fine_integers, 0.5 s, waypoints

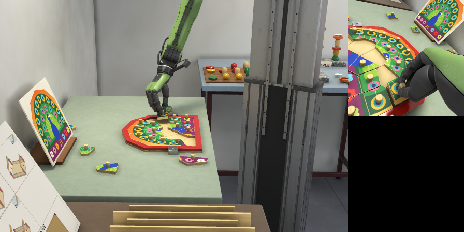R 81 -401 831, 7 20 -98, 96 -26 1, 3, tips 15 34 124, 25 55 126, 7 50 126, -10 42 59. Base. Camera 1495 476 1404, -81 -47 -34, -50 86 1
8113,-40130,83060,-23906,-18245,-2692,341,1514,3412,12439,2462,5483,12611,666,5024,12562,-973,4159,5884,0,0,0

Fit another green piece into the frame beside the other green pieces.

8076,-40202,82221,-24075,-18271,-2406,0,1684,4105,12257,2255,4866,12411,688,5024,12517,-975,4156,5893,0,0,4
